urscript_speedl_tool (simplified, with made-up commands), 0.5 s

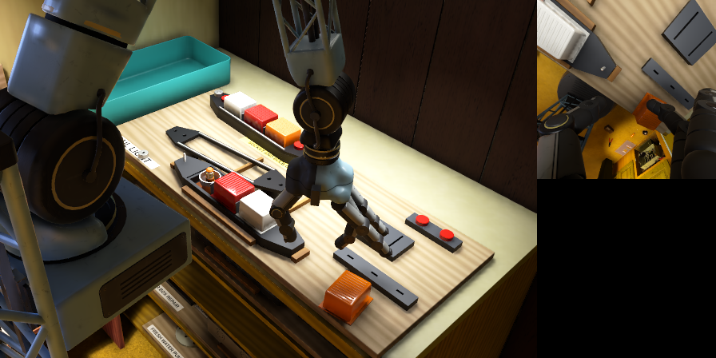R 115 714 793, 4 100 -1, 98 -4 -19, 69, tips 0 -47 176, 30 118 163, 0 45 178, -30 125 157. Base. Camera 827, 2 60 80, 100 -4 0

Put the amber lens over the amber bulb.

speedl(in_tool([-0.100, 0.125, 0.034, 0.01, -0.04, 0.82]), a=5)
rq_move(139)
set_thumb([0.000, 0.000, 0.000])
set_index([0.000, 0.005, -0.004])
set_middle([0.000, 0.000, 0.000])
set_ring([0.000, 0.000, 0.000])
set_base([0.000, 0.000, 0.000])
